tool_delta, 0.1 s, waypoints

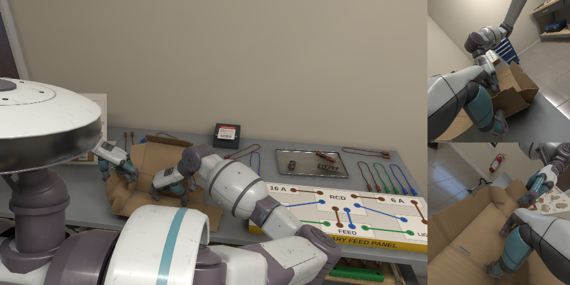R -144 829 935, 3 98 20, -98 -1 18, 56, tips 21 3 153, 20 103 154, 9 55 82. L -305 761 946, 20 98 -4, -96 21 20, 31, tips 23 -22 136, 24 -93 137, 8 -54 93. Base. Camera 1711, 1 53 85, 100 -3 0

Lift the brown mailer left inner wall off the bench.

R502499517501501499485t501512501i501494501m500500500 L499482502494501500499t500500500i500500499m500500500 B500500500
